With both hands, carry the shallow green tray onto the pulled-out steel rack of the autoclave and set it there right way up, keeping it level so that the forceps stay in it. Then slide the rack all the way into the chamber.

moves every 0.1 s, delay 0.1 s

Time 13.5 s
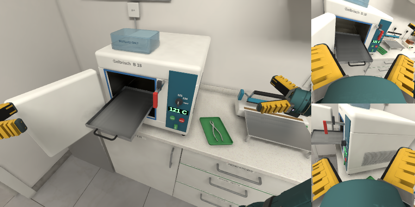C539 R589566345427507568562465570087e569519266 L412563316565507575575486436087e419519216

hold
R500502500 L500502500
R500508500e500508500 L500508500e500508500
R500515500e500516499 L500515500e500516500
R500522500e500522500 L500522500e500522500
R500526500e501522503 L500526500e499522502
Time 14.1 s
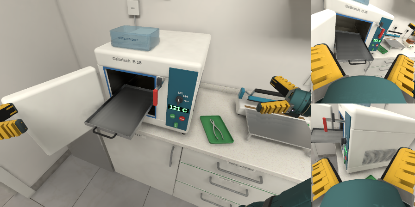C539 R589567345427507568562465570087e569519266 L412564316565507575575486436087e419519216

R500527500e501522504 L500527500e498522502
R500522501e500521501 L500522501e499521501
R500520500e500521499 L500520500e500521500
R500519500e500520499 L500519500e501520499
R500520500e500520500 L500520500e500520500
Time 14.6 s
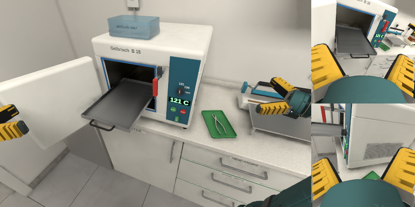C539 R589568346427507568562465570087e569519267 L412565316565507575575486436087e418520217

R500522500e500521501 L500522500e500521500
R500520500e499521499 L500520500e501521499
R500520500e500521499 L500519500e501521499
R500517500e499521497 L500517500e501521498
R500512500e499517496 L500512500e502517498
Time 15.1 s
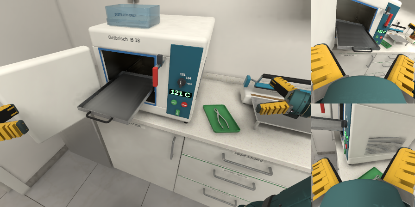C539 R589568346427507568562465570087e569518267 L412564316565507575575486436087e418518216

hold
hold
hold
hold
hold
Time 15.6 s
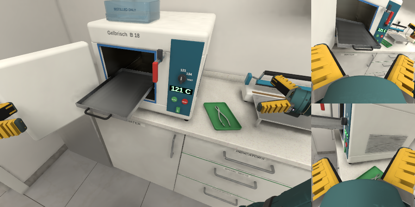C539 R589566345427507568562465570087e569519266 L412563316565507575575486436087e419519216

R502506504498501500500 L507502499499499501500
R505512509495503500491 L516503499498499502491
R509521517491505500500 L530504500497498503500
R512528523488507500483 L539506499495496504483
R513533527485509500500 L547507499494495504500
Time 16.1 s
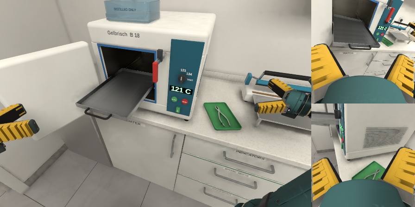C539 R592572351431514571566471570087e570520270 L420565316563511577577486438086e422519213

R513533527484510500480 L549506499494495505481
R512532526484511500500 L549506499493495505500
R512531525485511500490 L549506499493495505491
R512530524485511499500 L549505500494495506500
R511529523485511499489 L549505501494495506489
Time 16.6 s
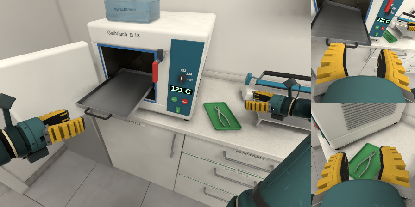C539 R598589364444534575578490562055e572524283 L446568315554526580584487447055e431518202

R509527521485512499500 L550504502494495506500
R508525519486512499488 L549504502494494506489
R507523517487513499500 L549503503493494507500
R507521516487513499488 L548502503494494507488
R504515512490510499500 L538501503495495505500
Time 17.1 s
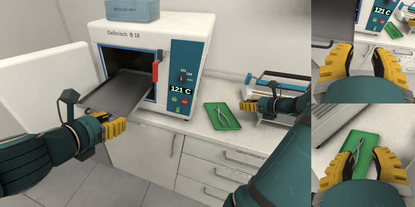C539 R603604376462556574590505543025e571527293 L475570317541542581591493458026e432517203

R503509507493507499500 L527501502496496503500e511496510
R501507504494507499500 L522500502497497503500
R502507504495506499500 L521501503498497503500
R501505504496505499500 L518501502498498502500e518496504
L510501501e509498504
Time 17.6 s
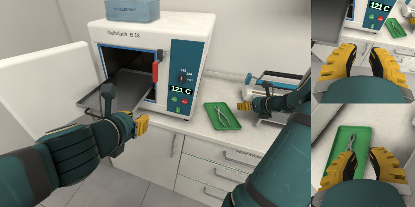C539 R604608379471563572594507532025e571528294 L486570318534548581593495464026e438515206

R500501500 Le499500502
hold
Le495501502
L501500500e493501503
Le492501504
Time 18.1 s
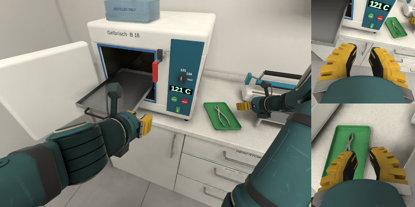C539 R604608379472564571595507530025e570528295 L488570318533549581593495464026e439515207

Le491501504
Le490501505
R500502501498502500492 L507500501499499502491
R500505503494507499500 L523499504497497504500
R500508504492511498500 L538498507496494506500e465508570
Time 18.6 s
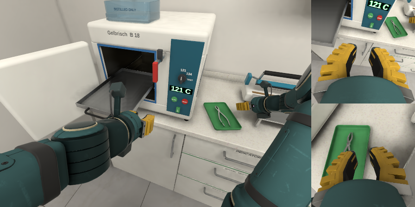C539 R604609379474566571596508528025e570528295 L490570319531550581594497466026e434515211

R498507503491513497500 L545497509495493507500e479511586
R497504500491514496500 L550497509494493509500e503512587
R496500498492515496500 L546496510494492509500e523510571
R494499495493514496500 L541495509495492508500
R494496494495512496500 L533495508496494507500
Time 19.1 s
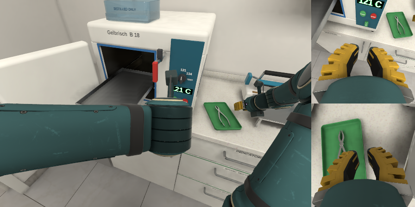C539 R603611379495577563600505503019e567525292 L513568323514561578597507477019e428520249

R495496494496509497500 L526496507497495505500
R496496496498506498500 L516497505499497504500
R497498498499504499500 L510498503500498502500
R499499499 L504499501500499501500
hold
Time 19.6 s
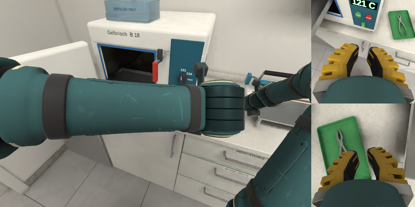C539 R601609377506580560599500490019e566522286 L524566326504565576598513484019e442523263

hold
hold
R501505503
R501511507
R501519512
R501523514500499500500
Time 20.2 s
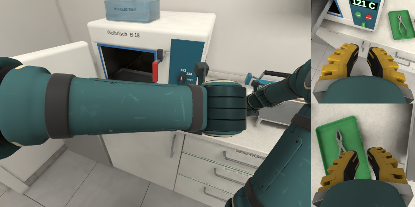C539 R601612379506580560600500490019e565524292 L524566326503565576598514484019e442523264

R501525512
R500524509
R500519506
R500515504
R500510502
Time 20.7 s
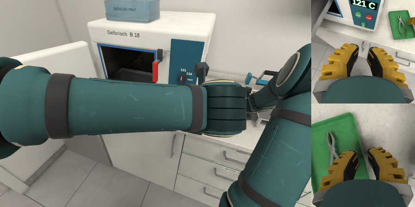C539 R601624384505580560600500491019e566529301 L524566326503565576598514484019e442523263

R501507501
R500503500
hold
L501500500
R500501500499500499481
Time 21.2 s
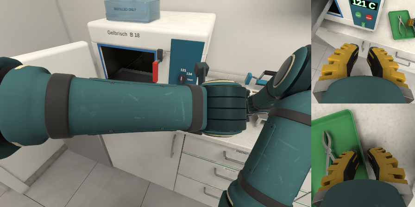C539 R601626385505580560600501491019e567530302 L524566326503565576598514484019e442523264

hold
hold
R500501500500500500500
hold
hold
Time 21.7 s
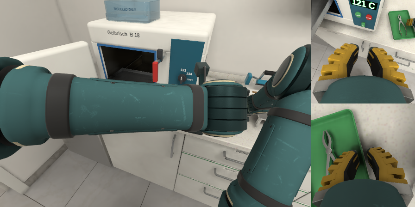C539 R601626385505580560600500491002e566530303 L524566326503565576598514484019e442523264

hold
hold
hold
R500502499 L502502503
R499502498 L504505505
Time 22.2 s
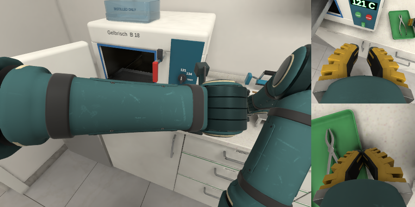C539 R601626385505580560600500491001e566530302 L524566326503565576598514484019e442523264

R499502497500501500500 L509510510499501499500
R498502495500502500500 L513515513499502499500
R497502494500502500500 L517520518499502499500
R496502493499502500500 L521523522499503498500
R496502492499503500500 L523526525499503498500
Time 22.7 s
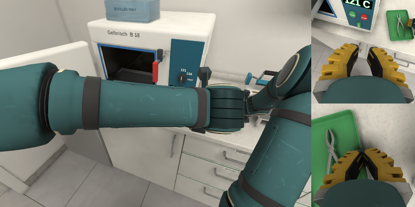C539 R601626383507580560599500489000e567529301 L529572332506566575598512482019e447527271

R496502492500503500500 L523526525499503498500
R496502491500503501500 L523526525499503498500
R496502491500503501500 L523526525499503498500
R495502492499503500500 L523526526499504498500
R495502492499503500500 L523526527499504498500
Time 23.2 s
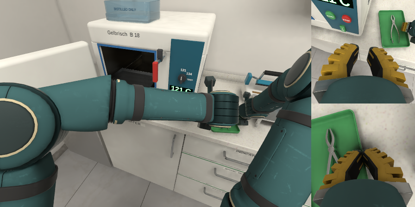C539 R599626379510580560599500484000e567527297 L541586345511568573597509477019e457537284

R495502492500503500500 L522525527499503497500e517526523
R496502492500503500500 L522525527499503497500
R496502491499503500500 L522525528498504498500
R496502492499503500500 L521523528499504498500
R496502492500503501500 L519521528499504497500
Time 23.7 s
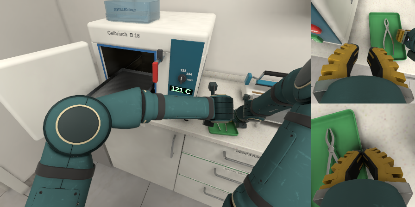C539 R597626375513580559598500479000e568526293 L553600360518569570595505470019e467551295

R497501493 L517519527499503498500
R497501494500502500500 L513516523499503498500
R497501495 L510511518
Re497499500 L506506513500502498500
R499501498500501500500 L504503508
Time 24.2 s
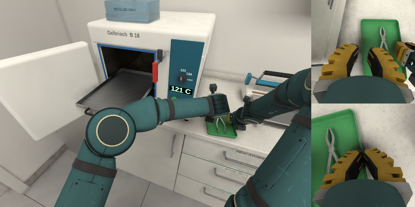C539 R595626371515580558597500475000e568525290 L561610373524570567594501465019e476564301

R499501499500501500500
L500500501500500500500
hold
hold
L501505500500497500500
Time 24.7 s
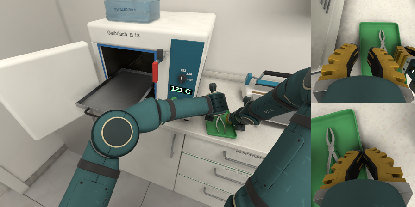C539 R595626371516580558597500474000e567524290 L562610374525570567593500464019e476565302

L501511501500494500500
L502519502500491500500
L502523503500490500500
L502523504500492500500
L502522504500495500500
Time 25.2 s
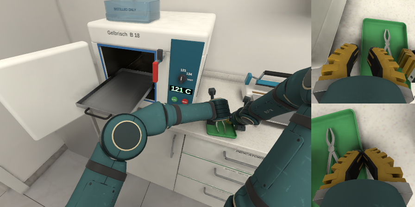C539 R595626371516580558597500474000e567524290 L563618375517570569597500477019e482570302

L501518504
L501514503
L500509502
L500506501
hold
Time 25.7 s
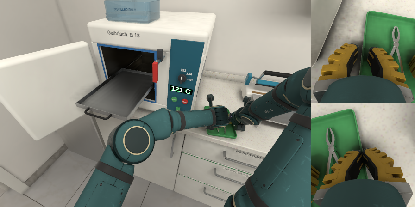C539 R595626371516580558597500474000e567524290 L563626377515570570598500480019e484573302

hold
L500500500500500500481
hold
hold
hold
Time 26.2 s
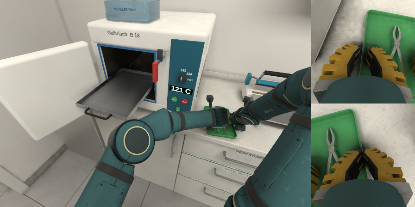C539 R595626371516580558597500474000e567524290 L563626377515570570598500480001e484573302

L500501501
hold
L500501501
R500499498e505500494 L499498499
R499495497e508499488 L499494498
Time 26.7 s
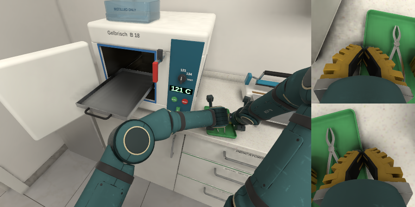C539 R595626371516580558597500474000e567524290 L563626377515570570598500480000e484573302

R500491496e507498486 L499491497
R499489496e505497487 L498489496
R498490496e502497488 L498490496
R499491496e499497490 L498491497
R499491497e497497491 L498491497
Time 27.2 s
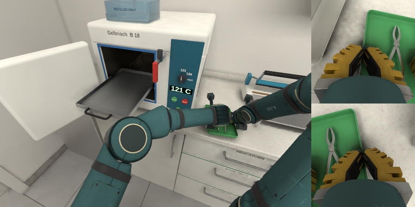C539 R594622369516580558597500474000e570523283 L562621375515570570598500480000e482570302

R499491497 L498491497
R499490496 L498490496
R499492497 L499493497
hold
L500500500
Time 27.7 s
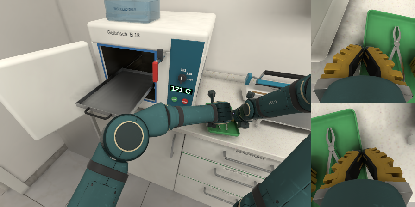C539 R593618368516580558597500474000e568521280 L562618373515570570598500480000e481567301

hold
hold
R500499498500501500500 L499499499500501500500
R499498496500502500500 L499498499500502500500
R497495491500505500500 L498495497500505500500
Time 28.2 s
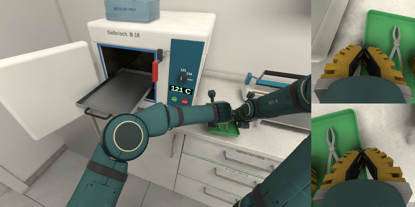C539 R593618367516580557596500473000e567521279 L562617373516570570598500478000e480567301

R496493487500508500500 L497493495500507500500
R494490481500510499500 L496490492500510500500
R492488476500512499500 L495488489500512500500
R488483470500515500500 L493482484500514500500
R485478464500516500500 L491477480500515500500
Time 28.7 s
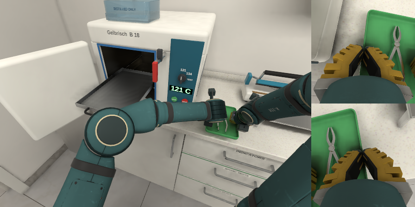C539 R590613358526580554590500457000e559517274 L560613369527570566593500463000e473563301

R483473462500513500500 L488473474500513500500
R481470461500509500500 L485470469500509500500
R480469464499503501500 L481468467500503500500
R479469469499497501500 L477468466499497500500
R477471476499491501500 L473470467499491501500
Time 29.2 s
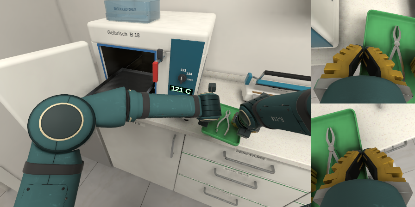C539 R580598339534580550583500444000e542513250 L552598354537570562586500449000e458551296

R476474481500486500500 L469473468500486501500e481470474
R475477488500484501500 L468477471500484500500
R473480493500484501500e530517466 L467481475499484500500
R471483496500483501500e532516475 L467484479499483501500
R470485499500483500500e533515484 L467485481500483501500
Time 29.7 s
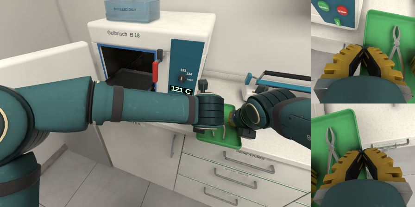C539 R565585331519580557595500469000e552522222 L535585338518570569597500474000e446534280

R467487501500483500500e534513492 L464487483500483500500
R464488503500483501500e529509499 L462488484499484500500
R459489504500483501500e522505506 L459489486499484500500
R455490506500484500500e525503515 L455489488500483501500
R450491507500485500500 L452491491500484501500
